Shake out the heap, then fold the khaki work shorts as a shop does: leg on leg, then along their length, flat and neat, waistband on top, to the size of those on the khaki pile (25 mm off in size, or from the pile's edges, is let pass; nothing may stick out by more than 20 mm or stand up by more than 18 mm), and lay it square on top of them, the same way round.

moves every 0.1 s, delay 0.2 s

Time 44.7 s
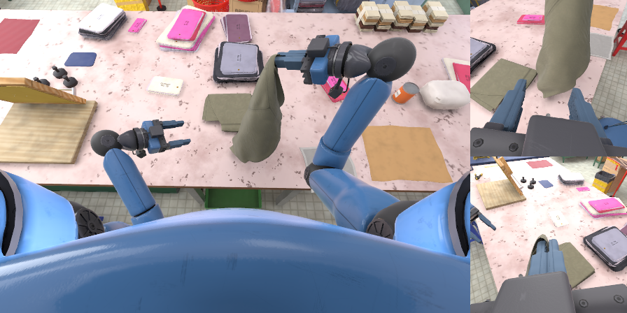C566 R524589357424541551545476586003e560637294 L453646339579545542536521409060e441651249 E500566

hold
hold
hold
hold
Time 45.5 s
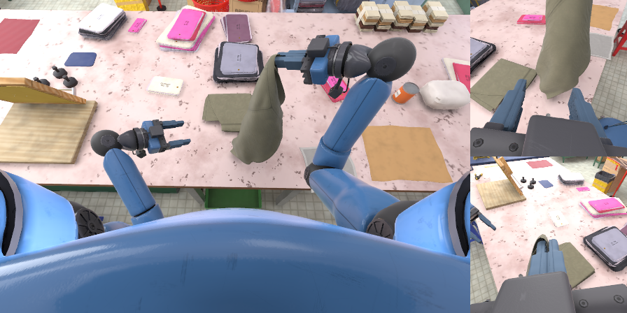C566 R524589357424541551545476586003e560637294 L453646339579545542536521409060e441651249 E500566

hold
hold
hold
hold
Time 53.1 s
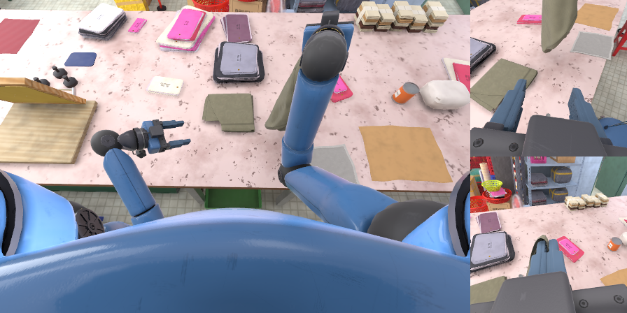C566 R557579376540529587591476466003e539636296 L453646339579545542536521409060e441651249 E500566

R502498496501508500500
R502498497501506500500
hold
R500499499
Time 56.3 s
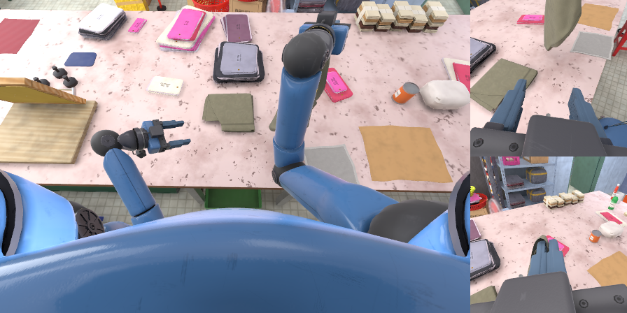C566 R559578375553528580584476452003e536635297 L453646339579545542536521409060e441651249 E500566

hold
hold
hold
hold
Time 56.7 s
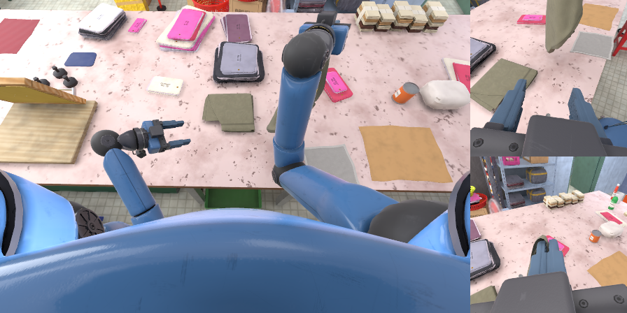C566 R559578375553528580584476452003e536635297 L453646339579545542536521409060e441651249 E500566

hold
B499502500
B497505500
B495508500
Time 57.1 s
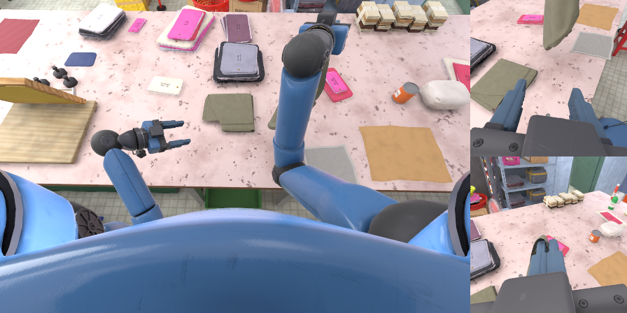C566 R559578375553528580584476452003e536635297 L453646339579545542536521409060e441651249 E500566

B494512500
B492515500
B490519500
B488522500
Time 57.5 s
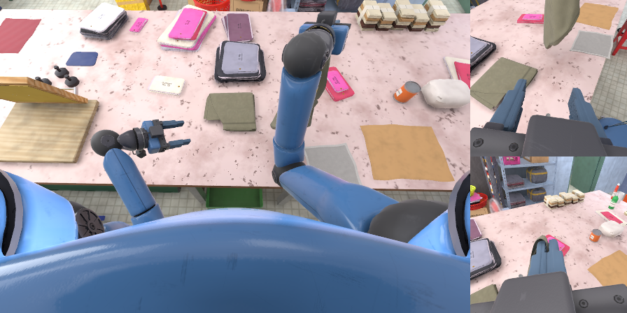C566 R559578375553528580585476452003e534635296 L453646338579546542536521409060e439651248 E500566

B487524500
B486527500
B484530500
B482532500
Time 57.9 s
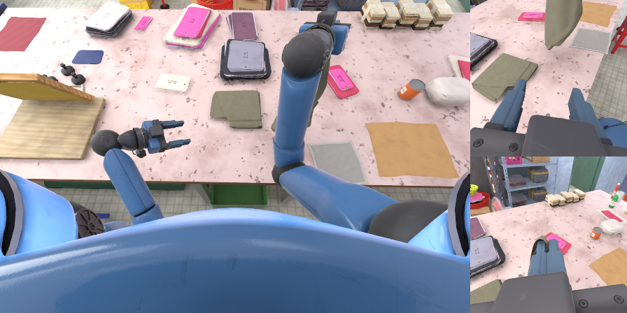C566 R559578375553528580584476452003e534635296 L453646338579545542536521409060e439651248 E500566

B481534501
B480537501
B479539500
B478541500
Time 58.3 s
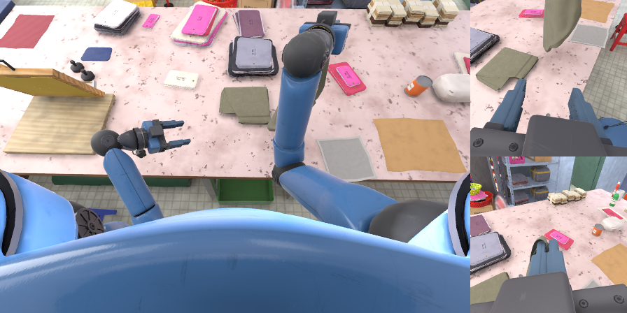C566 R559578375553528580585476452003e533635295 L453646338579545542536521409060e438651248 E500566

R499499499 B477542500
B477543500
B476544500
B476545500
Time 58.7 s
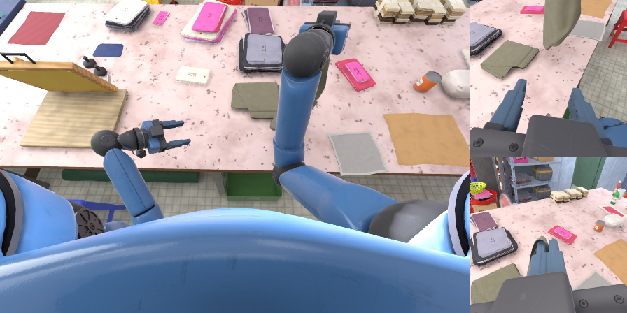C566 R559578375553528580584476452003e533635295 L453646338579545542536521409060e439651248 E500566

B475546500
B475546501
B475545501
B476545500
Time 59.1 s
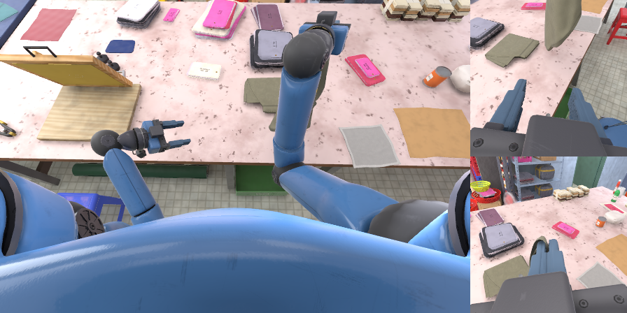C566 R559578375553528580584476452003e533635295 L453646338579545542536521409060e438651248 E500566

B476545500
B476544500
B477543500
B478542500
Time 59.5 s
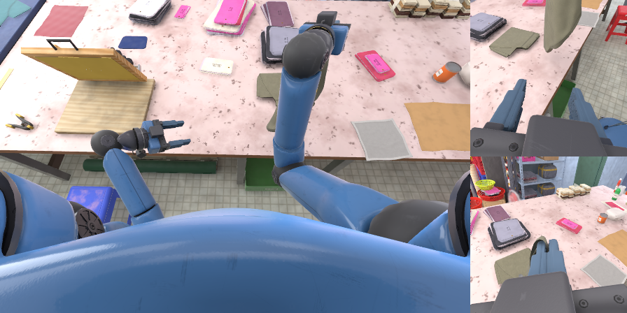C566 R559578375553528580584476452003e533635295 L453646339579545542536521409060e439651248 E500566

B478540501
B479538501
B480537500
B481535500
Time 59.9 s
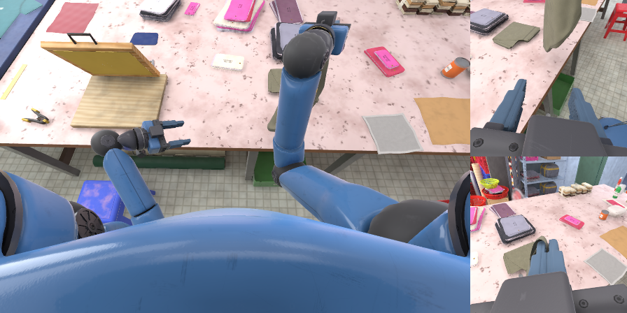C566 R559578375553528580584476452003e534635296 L454646339579545542536521409060e439651248 E500566

L501500500 B483532500
B484529500
B486526500
B487524500
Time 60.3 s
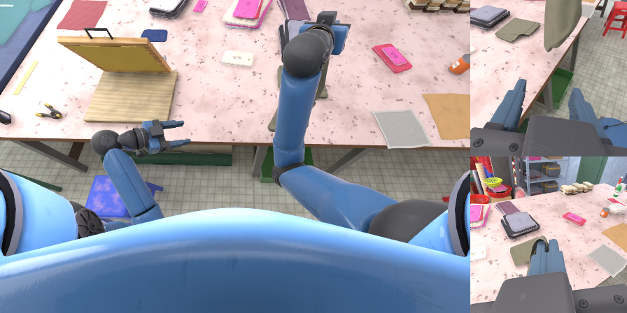C566 R559578375553528580584476452003e535635296 L454646339579545542536521409060e440651248 E500566

B489521500
B490518500
B492514500
B494511500
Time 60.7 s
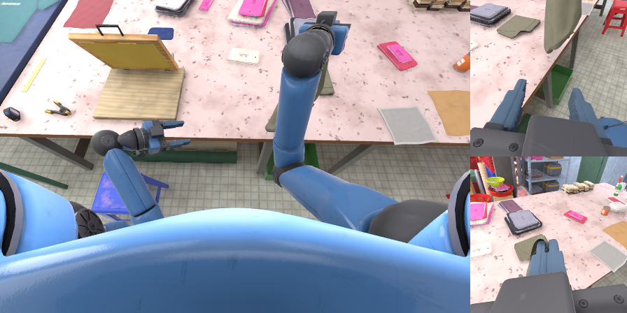C566 R559578375553528580584476452003e535635296 L454646339579545542536521409060e441651249 E500566

B496508500
hold
hold
hold
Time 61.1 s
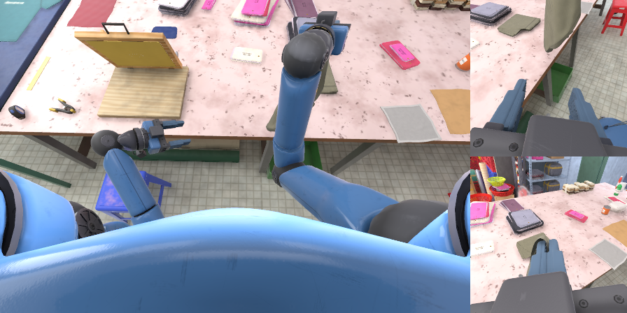C566 R559578375553528580584476452003e536635297 L454646339579545542536521409060e442651249 E500566

hold
hold
hold
hold
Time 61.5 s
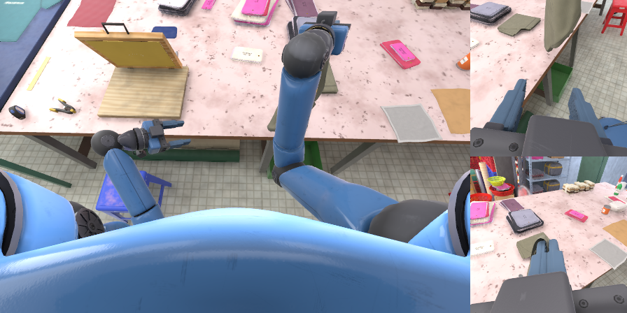C566 R559579374553528580585476452003e535635296 L453646338579545542536521409060e441651249 E500566

hold
hold
hold
hold
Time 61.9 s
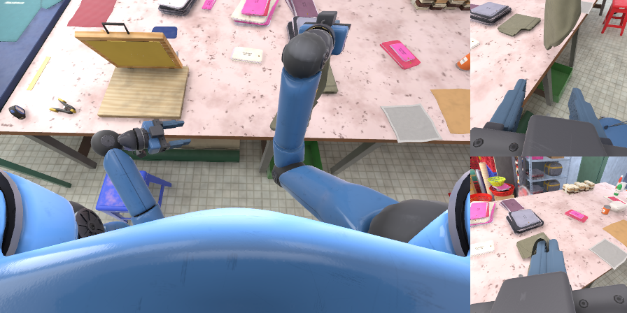C566 R559578375553528580584476452003e536635297 L454646339579545542536521409060e441651249 E500566

hold
hold
hold
hold
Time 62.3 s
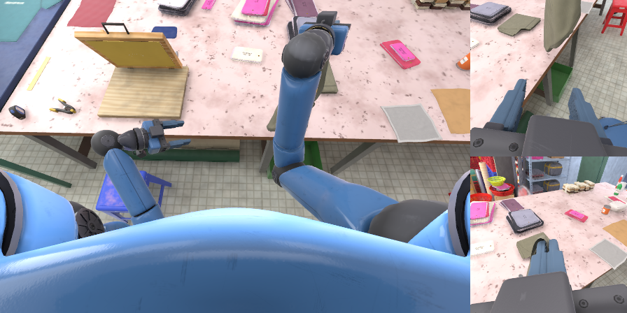C566 R559578375553528580584476452003e536635297 L454646338579545542536521409060e441651249 E500566

R493500497500499500500 L501501502499499501500
R484502494499498500500 L501503504498499502500
R474505490499496501500 L502506507497498502500
R467508487499495501500 L502508509496497503500
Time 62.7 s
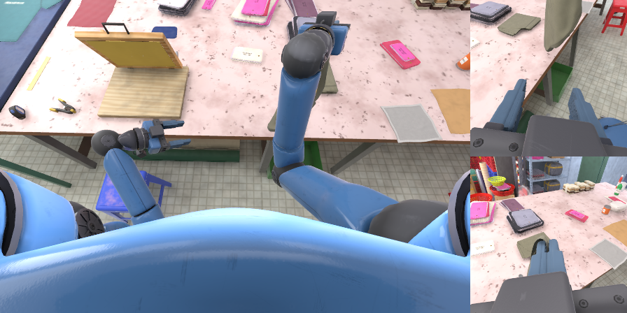C566 R556579374552528581585476454003e534636296 L454646339578547542536521409060e441651249 E500566

R463512486498494501500 L501509510495497504500
R463516487497493501500 L501511510494496504500
R471519489497493501500 L501512508494495505500
R480522492496493502500 L501513506494495506500
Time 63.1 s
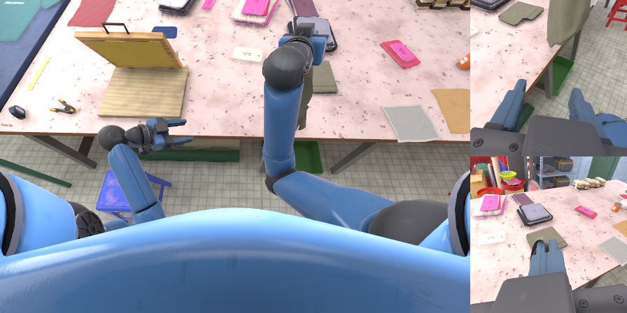C566 R542584369545532584589476462003e529638289 L455650344574553541539516409060e440651252 E500566

R486525495495493502500 L500513505494494507500
R488530496494493502500 L499513504495493508500
R489535496493493503500 L499513503495493509500
R491538496493494503500 L498514503494493509500
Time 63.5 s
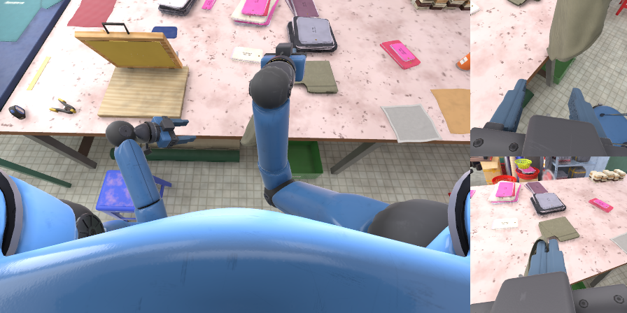C566 R533594366535539585593475473003e531643281 L455656346564564542545512412060e440651252 E500566

R492542497494494502500 L497515502494493508500
R493546498494494502500 L497515502495493508500
R496545498494494502500 L497514501496493508500
R498540498495495502500 L497512500496494507500
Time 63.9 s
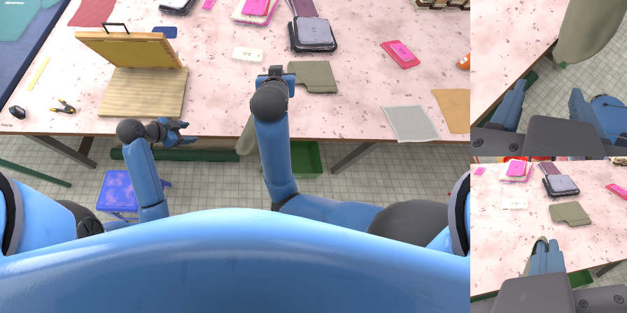C566 R529613365525549584596477484003e538647270 L454663348551575542553511416060e441651251 E500566

R499531498496496501500 L498509499497496505500
R499521499497497501500 L498506499498497503500
R499511500
R499502500
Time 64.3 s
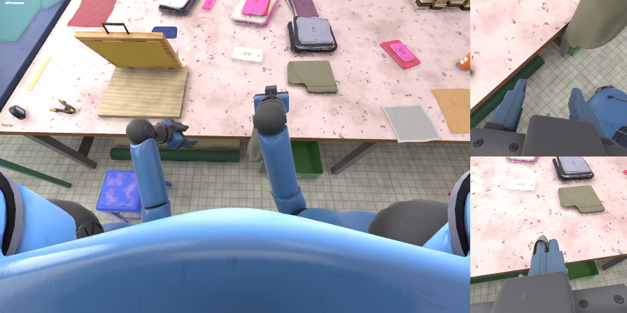C566 R528629364519555581597478492003e542650262 L453668348540581542558512420060e441651251 E500566

hold
hold
hold
hold
